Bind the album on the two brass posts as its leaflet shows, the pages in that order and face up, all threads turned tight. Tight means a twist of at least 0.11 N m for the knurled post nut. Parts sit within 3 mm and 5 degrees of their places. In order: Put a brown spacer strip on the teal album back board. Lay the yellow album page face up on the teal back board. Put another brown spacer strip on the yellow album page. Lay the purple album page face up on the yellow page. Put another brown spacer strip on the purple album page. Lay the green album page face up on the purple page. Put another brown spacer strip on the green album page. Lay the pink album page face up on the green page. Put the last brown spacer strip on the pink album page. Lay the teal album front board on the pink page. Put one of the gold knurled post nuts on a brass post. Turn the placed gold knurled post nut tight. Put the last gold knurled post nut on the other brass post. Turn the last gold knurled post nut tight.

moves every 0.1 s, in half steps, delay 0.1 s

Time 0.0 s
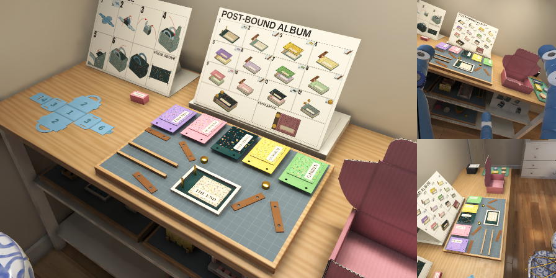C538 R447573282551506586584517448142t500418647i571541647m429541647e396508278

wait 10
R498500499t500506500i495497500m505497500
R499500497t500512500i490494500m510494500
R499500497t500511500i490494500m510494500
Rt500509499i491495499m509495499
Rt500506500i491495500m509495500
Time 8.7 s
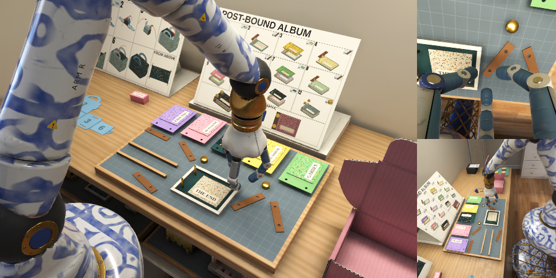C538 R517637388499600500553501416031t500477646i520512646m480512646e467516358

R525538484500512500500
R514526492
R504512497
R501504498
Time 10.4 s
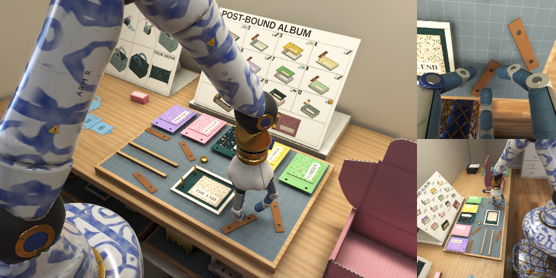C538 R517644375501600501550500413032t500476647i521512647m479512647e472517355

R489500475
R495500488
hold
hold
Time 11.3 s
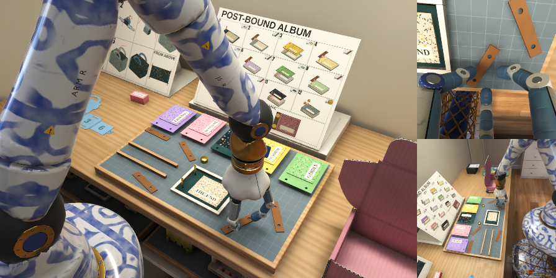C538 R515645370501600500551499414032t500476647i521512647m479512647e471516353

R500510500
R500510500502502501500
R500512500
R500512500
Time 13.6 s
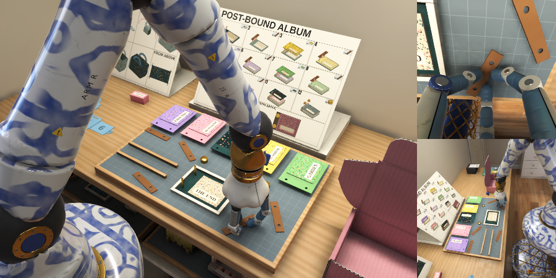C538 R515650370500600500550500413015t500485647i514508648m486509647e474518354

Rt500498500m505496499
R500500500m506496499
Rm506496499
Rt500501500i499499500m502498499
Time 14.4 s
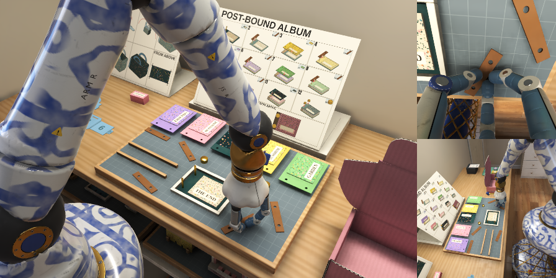C538 R515650370500600500550500413007t500485647i509506645m494506646e474518354

R500498500
Ri498498499
hold
R500494500
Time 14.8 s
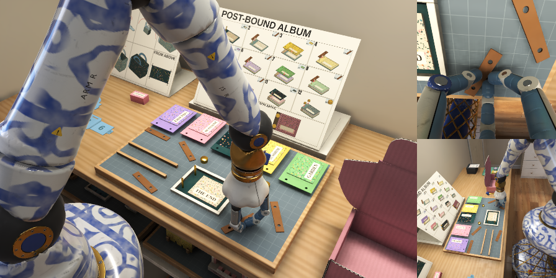C538 R515649370500600500550500413007t500484646i508506644m495506645e474518354

R500486500
R500470500500496500500
R498450503499490502500
R488446518499482502500
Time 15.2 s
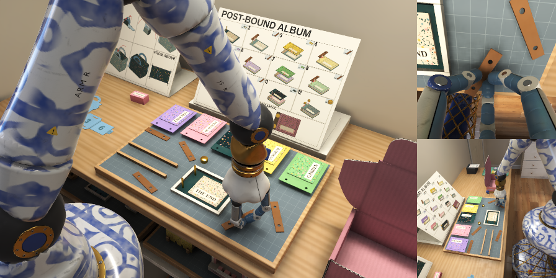C538 R515645370500600500552500414007t500484646i508506644m495506645e472516353

R468454541500476500500
R450472564500472500500
R442490575500472500500
R440502579499472502500
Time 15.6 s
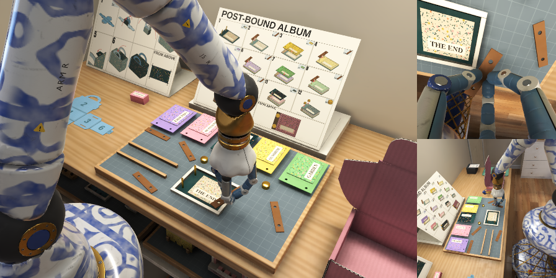C538 R507637380500600500566500425006t500485646i508505644m495506645e463512351

R439506576499470502500
R442506571500472500500
R450506561502478501500
R465504547502486501500
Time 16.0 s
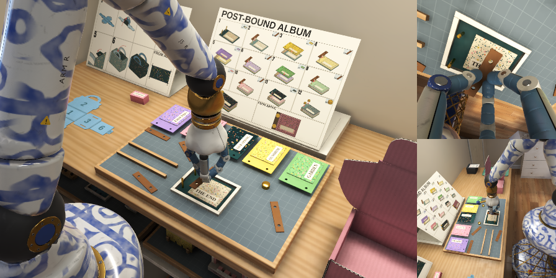C538 R493638397500600499581500441006t500485646i508505644m495506645e458513358

R476502530502492501500
R487500516500496500500
R494500506
hold
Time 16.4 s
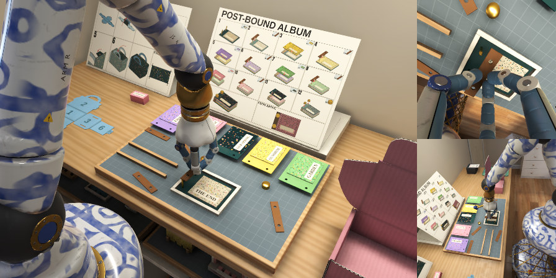C538 R490638401500600499583499445006t500485646i508505644m495506645e457514360

R500500500502500501500
hold
hold
R497500501
R494500503
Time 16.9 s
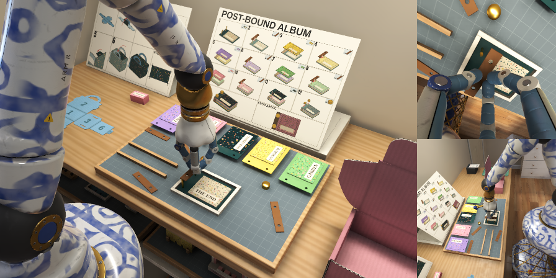C538 R490638401500600500583500445006t500485646i508505644m495506645e457514360

R491500504
R491500504
R491502504
R491502504
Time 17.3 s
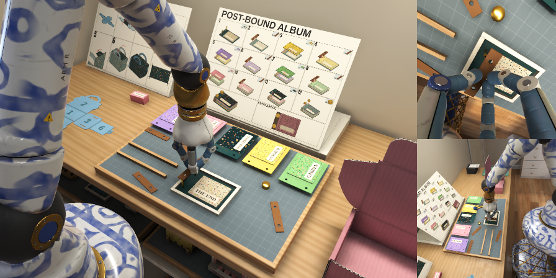C538 R488638402500600500583500445006t500485646i508505644m495506645e456514360

R494504503500498500500
R496508503
R497510501
R500512500
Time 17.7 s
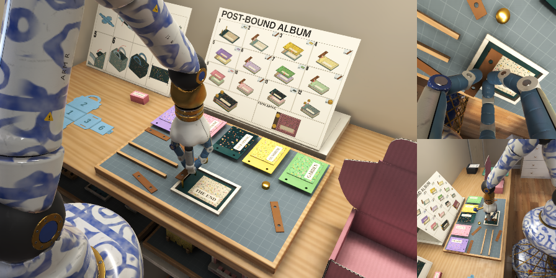C538 R487639403500600500584500446006t500485646i508505644m495506645e456514361

R500512500
R500510500
R500510500
R500510500
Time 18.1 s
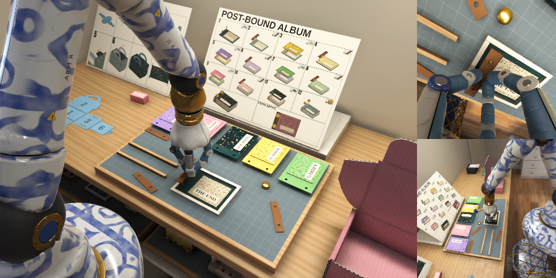C538 R487642403500600500584500446006t500485646i508505644m495506645e457515363

R500510500
R500510500
R500512500
R500510500
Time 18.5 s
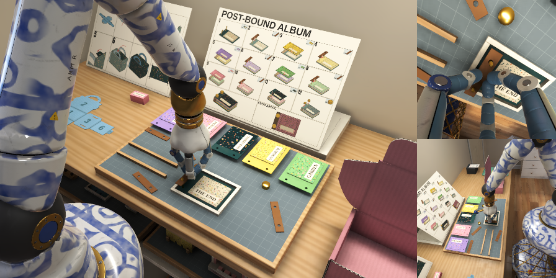C538 R487644403500600500584500446006t500485646i508505644m495506645e458516364

R500510500
R500510500
R500512500
R500510500
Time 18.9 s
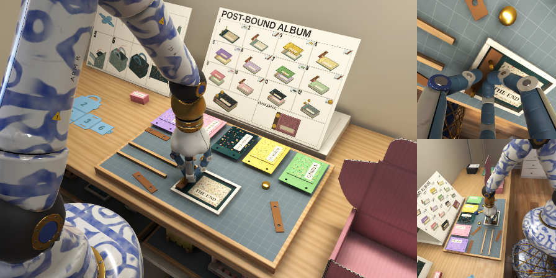C538 R487647403500600500584500446006t500485646i508505644m495506645e459517366

R500510500
R500510500
R500510500
R500498500
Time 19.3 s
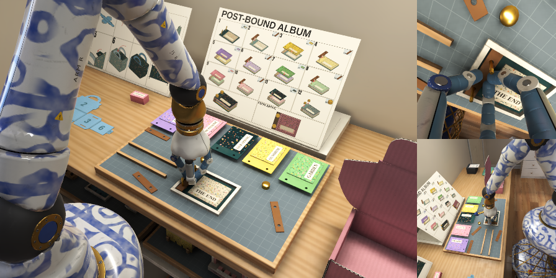C538 R487649403500600500584500446006t500486645i508505644m495507645e459518367

hold
hold
hold
hold
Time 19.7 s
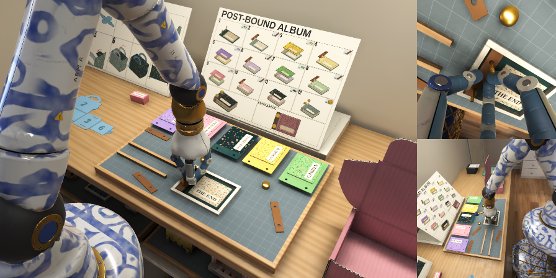C538 R487649403500600500584500446006t500485646i508505644m495507645e459518367

hold
Rt500502499i501501500m501496498
Rt500490501i512507502m488503501
R501498498t500480501i526515503m472512502
Rt500475502i529517502m467516502
Rt500472502
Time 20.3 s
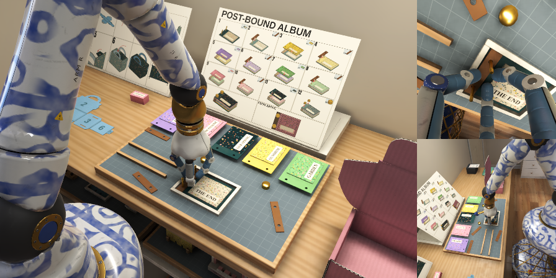C538 R487648403500600500584500445024t500481645i519511646m484510646e459518366

Rt500479500m488507499
Rt500492499
Rt500499500i504502500
Rt500502500i504502500
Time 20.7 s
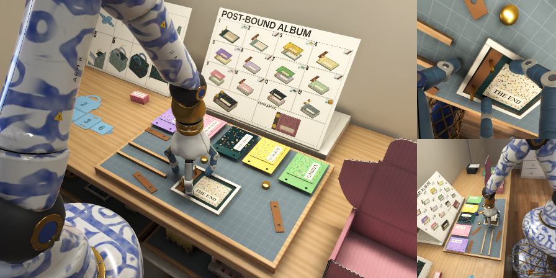C538 R487648402500600500584500446075t500451646i537522646m461523647e459518366

Rt500502500i505502500
R503500499t500501500
R503498499i505502501
R503492499i506503501
R502484501
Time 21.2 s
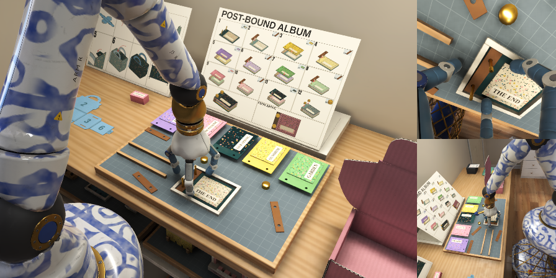C538 R487648402500600500584500446075t500454646i538522646m460523647e459518366

R502468501500496500500i502501500
R502448501500488500500i498499500
R513442505500476500500
R534454517498458499500
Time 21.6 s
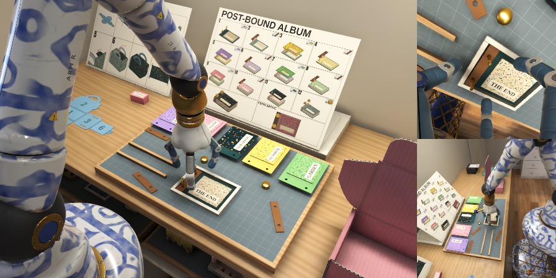C538 R487641403500600500586500449078t500454646i542524647m460523647e457515362

R553474528498446499500
R565492532500442500500
R568500534500440500500
R568502534500440500500
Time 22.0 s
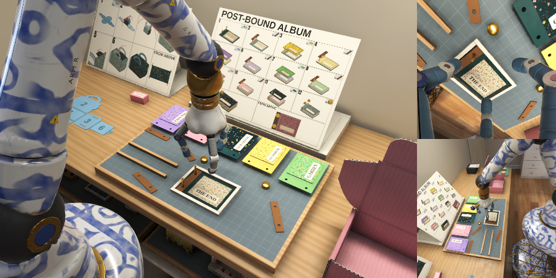C538 R497635408500600500598500483077t500454646i541524647m460523647e461516361

R568504534500442500500
R568504534500442500500
R568504534501440498500
R567502535501440498500
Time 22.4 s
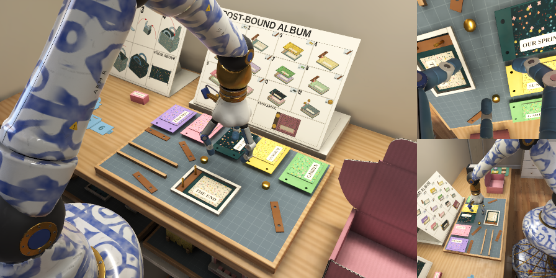C538 R512635415499600499596501526077t500454646i541524647m460523647e472523365

R568502534501442498500
R568504534501442498500
R562508532501446498500
R555516529501452498500
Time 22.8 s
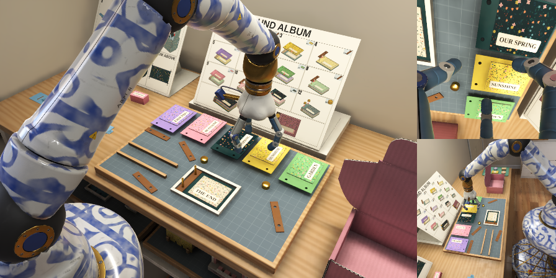C538 R526636423500600499576501565077t500454646i541524647m460523647e483532368

R543524522501464498500
R529524514501480498500
R515516506501492498500
R505508503
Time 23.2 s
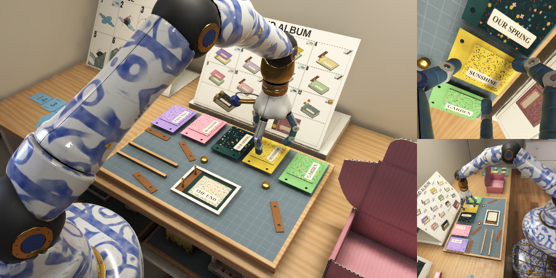C538 R536640428500600500556500583077t500454646i541524647m460523647e490542371

hold
hold
hold
R500502500
R503506499
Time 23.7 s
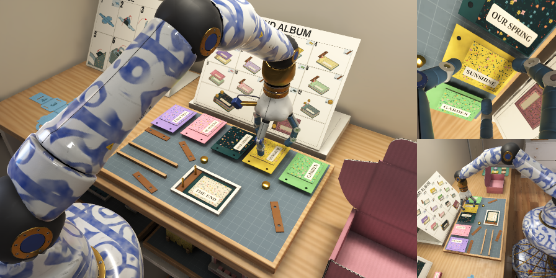C538 R536641428501600500555500583077t500454646i541524647m460523647e490543371

R504508497
R502510497
R501510498
R500510500
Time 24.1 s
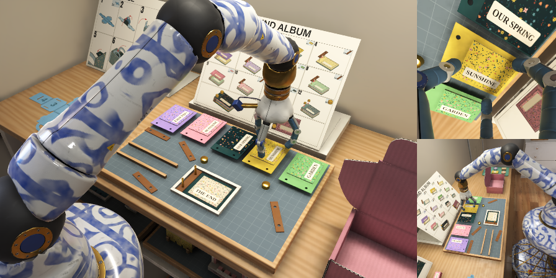C538 R537643428501600500555500583077t500454646i541524647m460523647e491544371

R500510500
R500510500501500503500
R500510500
R500510500500500500500
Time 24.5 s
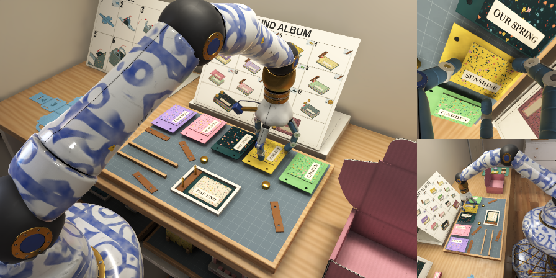C538 R537645428500600500555500583077t500454646i541524647m460523647e491545372

R500510500
R500510500
R501508498
R500500500i499500500
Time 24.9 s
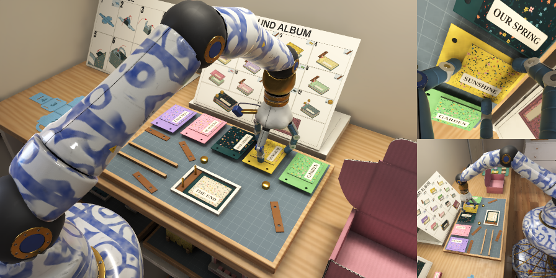C538 R537647428500600500555500583077t500454646i541523647m460523646e492546372

hold
R500500500
hold
hold
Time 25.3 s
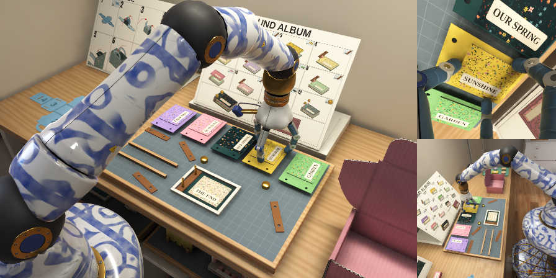C538 R537647428500600500555500583077t500454646i540523647m460523646e492546372

hold
Rt500505500i496497500m504497500
R501498498
Rt500505500i496497500m504497500
R500500500t500499500i495498500m504498500
Ri495498500m504498500
R500500500i495498500m501500500
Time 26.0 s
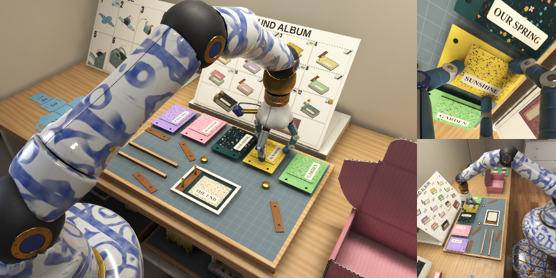C538 R537647428500600500555500583068t500457646i536521647m464520647e492546372

Rt500503499i497499499m503499499
Rt500507499i492496498m508496498
R500498500t500508499i491495498m510495498
hold
R500500500
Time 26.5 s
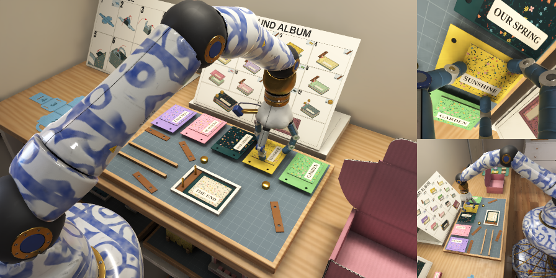C538 R537647428500600500555500583064t500461646i536519647m464519646e492546372

hold
hold
R500490500
R498480499500502500500
R497466498500512500500
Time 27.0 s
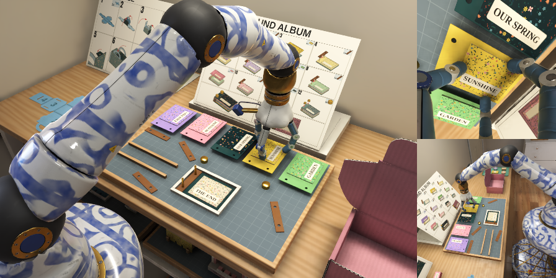C538 R537645428500600500555500583064t500461646i536519647m464519646e492546372

R494458494500526500500
R485458482500540500500
R472464473500550500500
R462478461500556500500
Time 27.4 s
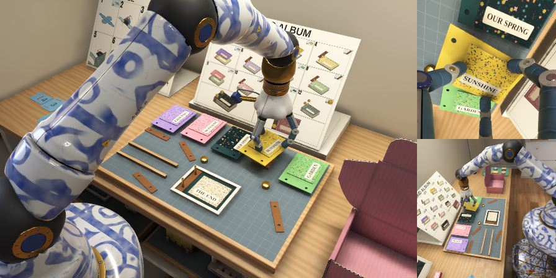C538 R535637425500600500573500569064t500461646i536519647m464519646e488540370

R455492457500558500500
R453502453499558502500
R453502453499558502500
R453502453500560500500
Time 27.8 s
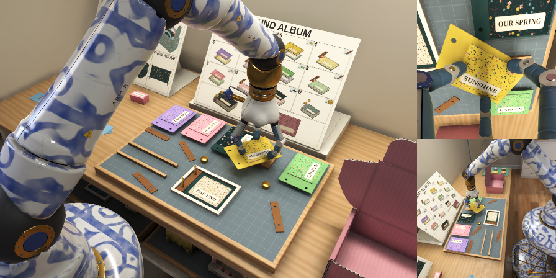C538 R525636416500600500595500532064t500461646i536519647m464519646e480529366

R453502453500560500500
R451504452499560502500
R453504453499558502500
R455502454499556502500
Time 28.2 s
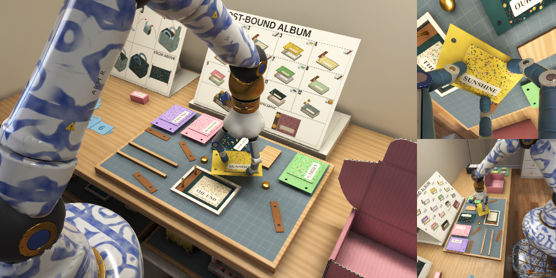C538 R515637405500600500599500488064t500462646i536519647m464519646e472521363

R455502457499554502500
R461502462499548502500
R469502469500538500500
R477502476500524500500
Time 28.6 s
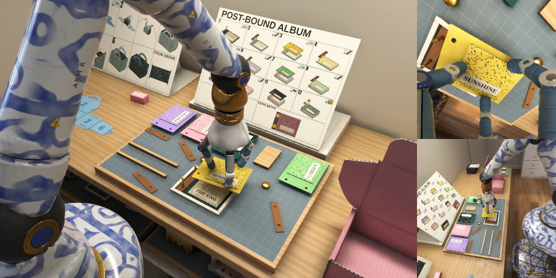C538 R507638397500600500588500452064t500462646i536519647m464519646e465516360

R484500484499512502500
R491500491
hold
hold
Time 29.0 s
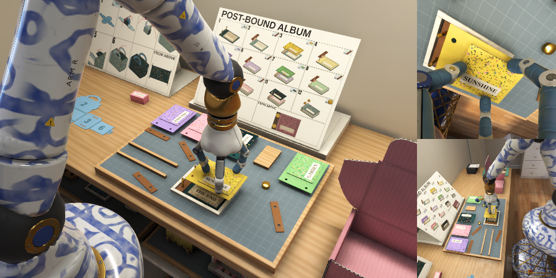C538 R504638393500600500583500445064t500462646i536519647m464519646e462514358

hold
R497500501
R493500501
R490500501
R489500503500502500500
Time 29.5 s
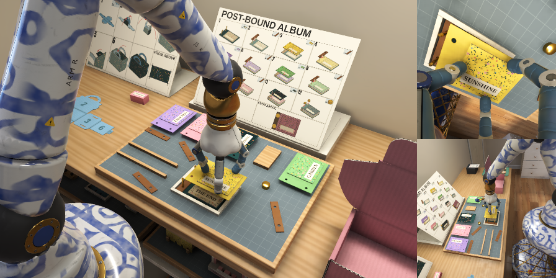C538 R503638394500600500583500445064t500462646i536519647m464519646e462514358

R489500503
R490500501
R490500501
R490502501
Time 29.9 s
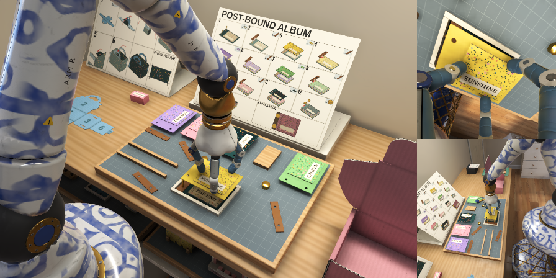C538 R501638394500600500583500444064t500462646i536519647m464519646e461514358

R490502501
R490500501
R490502501500502500500
R492504502
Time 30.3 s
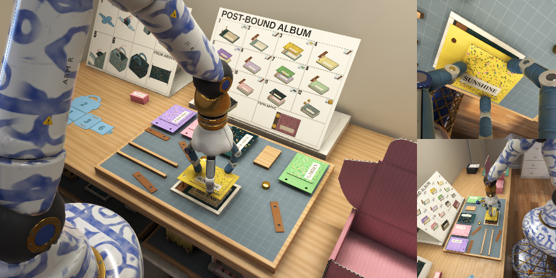C538 R499638394500600500583500444064t500462646i536519647m464519646e460514358

R495508502
R497510501
R500510500
R500510500
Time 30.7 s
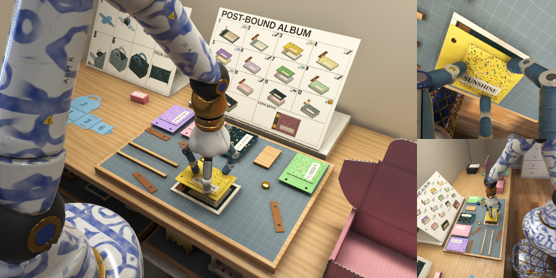C538 R497640395500600500582500443064t500462646i536519647m464519646e460514359

R500510500
R500510500
R500508500
hold
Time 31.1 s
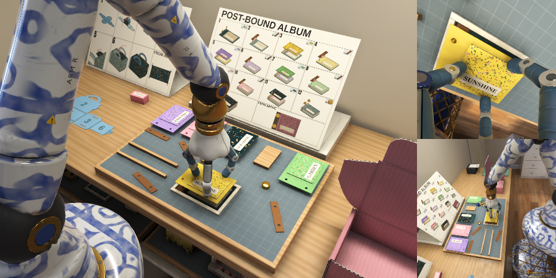C538 R498642395500600500582500443064t500462646i536519647m464519646e461515360

hold
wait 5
R502502501
R502506501
R500510500
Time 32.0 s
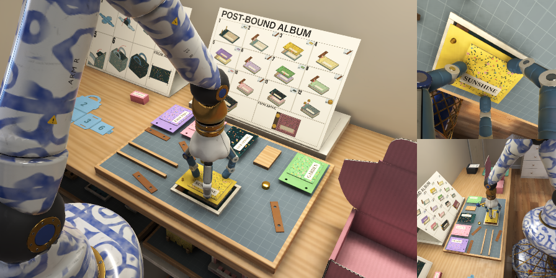C538 R498643395500600500582500443064t500462646i536519647m464519646e461516361

R498510499
R500510500
R500510500
R501510498
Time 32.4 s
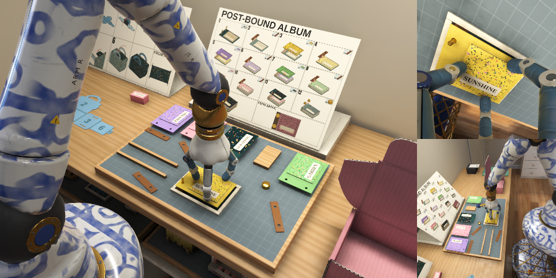C538 R498645395500600500582500443064t500462646i536519647m464519646e462517362

R501510498
R500512500
R500512500
R500508500
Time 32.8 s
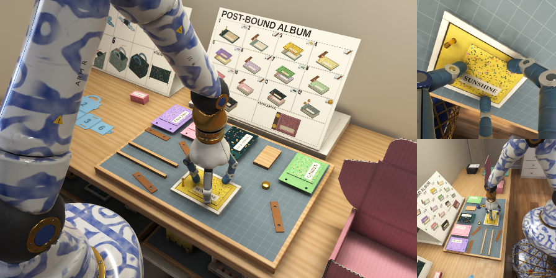C538 R498648395500600500582500443064t500462646i536519647m464518646e464518364

R500500500
hold
hold
hold
hold
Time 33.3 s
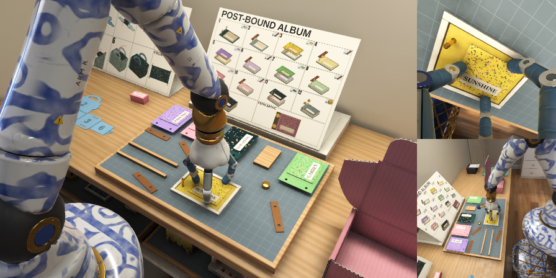C538 R498648395500600500582500443064t500462646i536519647m464518646e464518364

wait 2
Rt500501500i493499499m507499499
R501498498t500496501i499502500m501502500
Rt500492501i504505500m496505500
Rt500491500m495505500
Rt500495500i504504500m495504500
Ri502501500
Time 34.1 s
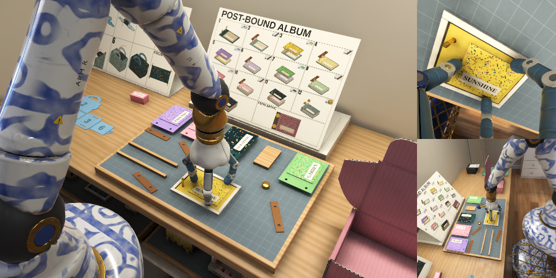C538 R498648395500600500582500443075t500454647i539523647m461523646e464518363

Rm499501500
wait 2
R500498500
R500490500
R500482500
R500470500
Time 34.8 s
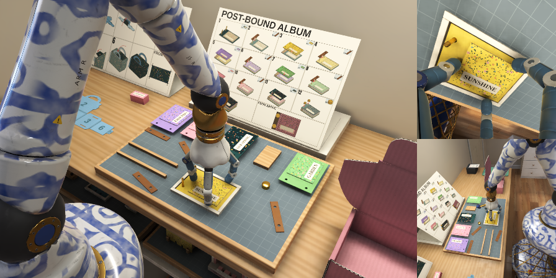C538 R498646395500600500582500443078t500453647i540523647m459524646e463517363

R500460500
R499462502
R500474500
R500488500
